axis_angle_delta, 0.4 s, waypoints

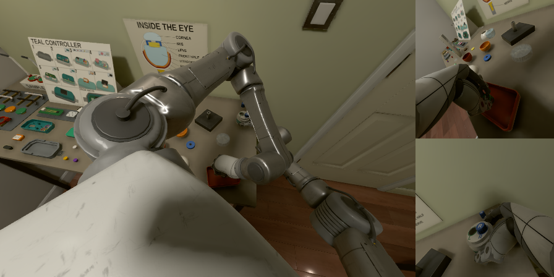R 617 365 28, -28 84 -47, 95 32 0, 65, tips 11 6 134, 26 87 135, 7 88 135, -11 47 60. L 308 202 53, 0 0 -100, 30 -95 0, 15, tips 16 -35 134, 25 -66 136, 6 -65 135, -11 -46 60. Base. Head 50 54. Camera 103 58 625, 37 45 -81, 77 -64 0

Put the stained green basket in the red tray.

right position: 0.0 0.0 -0.1; rotation: 0.13 0.66 -0.74 0.1; gripper: 5.0; thumb: 0.3 1.7 0.0; index: 0.0 -0.9 -0.1; middle: 0.0 -0.9 -0.1; ring: 0.0 0.0 0.0
left position: -0.1 -0.2 -2.0; rotation: -0.64 0.28 0.72 0.5; gripper: 1.2; thumb: 0.0 -0.1 0.0; middle: 0.0 0.0 0.0; ring: 0.0 0.0 0.0
base: 0.0 0.0 0.0
head: -0.4 -0.1
